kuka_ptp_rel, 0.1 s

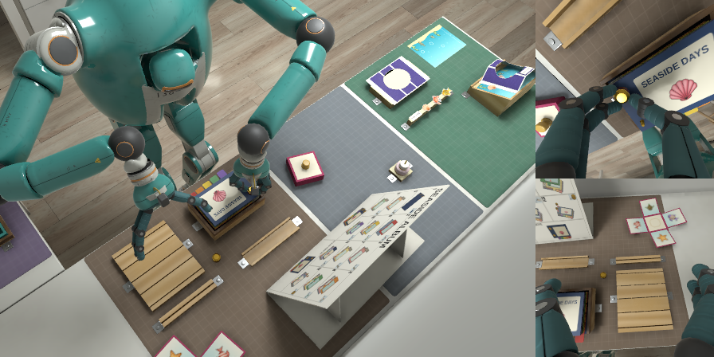R joints 52 68 -32 131 48 -90 153, 488 -253 995, 63 -3 -77, -1 -100 3, 126, tips 0 -93 133, 12 92 135, -12 91 135. L joints 98 30 -87 86 -88 76 -51, 457 -4 878, -1 1 -100, -59 -80 0, 12, tips 0 14 144, 12 -19 148, -12 -11 144. Torso joints 473. Base. Camera 913 -425 2016, -34 36 -87, 65 76 6

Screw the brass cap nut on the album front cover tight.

L: GRIP(18.3)
L: SET_thumb({thumb_x 0.0, thumb_y 1.9, thumb_z 0.1})
L: SET_index({index_x 0.0, index_y -1.7, index_z -0.1})
L: SET_middle({middle_x 0.0, middle_y -1.8, middle_z 0.1})
